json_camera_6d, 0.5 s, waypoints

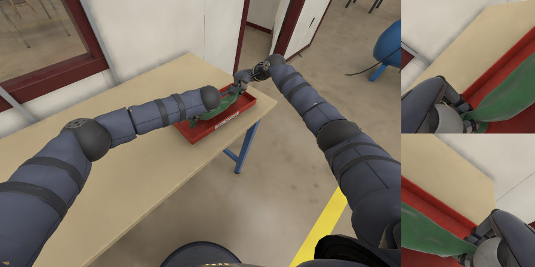R 166 -185 803, -4 56 83, -57 -69 44, 0, tips 14 35 126, 20 50 125, 4 49 126, -12 47 122, -28 90 109. L -27 -70 715, -5 56 83, 50 73 -47, 1, tips 15 -34 125, 19 -50 125, 4 -50 126, -13 -47 122, -28 -49 109. Base. Camera 588, 0 -62 -79
{"right": {"position": [0.166, -0.185, 0.803], "rotation": [-0.821, 0.451, -0.350, -0.569, -0.693, 0.442], "gripper": 0.000, "thumb": [0.014, 0.035, 0.126], "index": [0.020, 0.050, 0.125], "middle": [0.004, 0.049, 0.126], "ring": [-0.012, 0.047, 0.122], "little": [-0.028, 0.090, 0.109]}, "left": {"position": [-0.027, -0.070, 0.715], "rotation": [0.867, -0.388, 0.312, 0.496, 0.732, -0.468], "gripper": 0.001, "thumb": [0.015, -0.034, 0.125], "index": [0.019, -0.050, 0.125], "middle": [0.004, -0.050, 0.126], "ring": [-0.013, -0.047, 0.122], "little": [-0.028, -0.049, 0.109]}, "base": [0.000, 0.000, 0.000]}

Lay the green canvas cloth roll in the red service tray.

{"right": {"position": [0.154, -0.180, 0.828], "rotation": [-0.828, 0.443, -0.343, -0.560, -0.681, 0.472], "gripper": 0.001, "thumb": [0.018, 0.061, 0.115], "index": [0.020, 0.036, 0.119], "middle": [0.005, 0.042, 0.122], "ring": [-0.012, 0.047, 0.122], "little": [-0.028, 0.090, 0.109]}, "left": {"position": [-0.042, -0.068, 0.741], "rotation": [0.875, -0.379, 0.300, 0.483, 0.720, -0.499], "gripper": 0.000, "thumb": [0.017, -0.060, 0.116], "index": [0.019, -0.036, 0.120], "middle": [0.005, -0.044, 0.123], "ring": [-0.013, -0.047, 0.122], "little": [-0.028, -0.050, 0.109]}, "base": [0.000, 0.000, -0.001]}
